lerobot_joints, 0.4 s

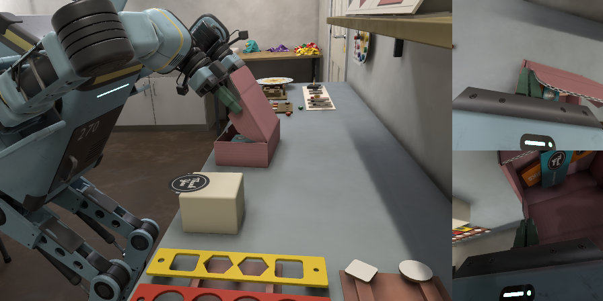R joints 149 23 -98 118 -112 89 104, 538 -63 150, 68 -7 -73, 14 99 3, 2. L joints 143 38 -91 122 64 -84 84, 558 127 154, 68 -3 -73, -3 -100 2, 2. Torso joints 274. Base. Camera 687 -851 349, -21 91 -36, 98 20 -7
{"right_j1.pos": 149.1, "right_j2.pos": 23.1, "right_j3.pos": -97.7, "right_j4.pos": 117.7, "right_j5.pos": -112.0, "right_j6.pos": 89.1, "right_j7.pos": 103.6, "right_grip.pos": 2, "left_j1.pos": 142.6, "left_j2.pos": 38.4, "left_j3.pos": -91.2, "left_j4.pos": 121.7, "left_j5.pos": 64.3, "left_j6.pos": -84.4, "left_j7.pos": 84.0, "left_grip.pos": 2, "t1.pos": 274.5, "forward.pos": 0.0, "left.pos": 0.0, "turn_left.pos": 0.0}

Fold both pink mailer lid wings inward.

{"right_j1.pos": 148.5, "right_j2.pos": 21.3, "right_j3.pos": -108.2, "right_j4.pos": 131.5, "right_j5.pos": -135.0, "right_j6.pos": 95.8, "right_j7.pos": 120.5, "right_grip.pos": 0, "left_j1.pos": 137.5, "left_j2.pos": 37.1, "left_j3.pos": -98.6, "left_j4.pos": 135.5, "left_j5.pos": 35.6, "left_j6.pos": -90.9, "left_j7.pos": 101.3, "left_grip.pos": 0, "t1.pos": 274.9, "forward.pos": 0.1, "left.pos": 0.0, "turn_left.pos": 0.0}
